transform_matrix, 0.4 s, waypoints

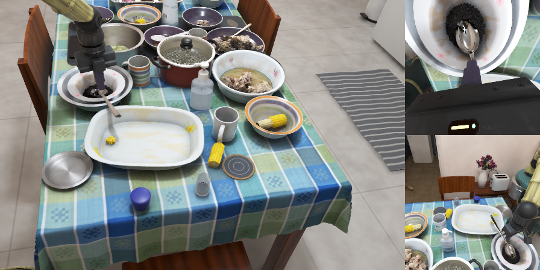R 443 435 843, 4 -4 -100, 97 25 3, 0. Camera 488 -512 1549, 22 68 -70, 97 -23 8
matrix: -0.249 0.968 0.039 0.443 0.967 0.251 -0.038 0.435 -0.046 0.028 -0.999 0.843; gripper: 0.000

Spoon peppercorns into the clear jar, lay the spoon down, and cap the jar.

matrix: -0.250 0.968 0.020 0.447 0.968 0.249 0.015 0.423 0.009 0.023 -1.000 0.858; gripper: 0.022
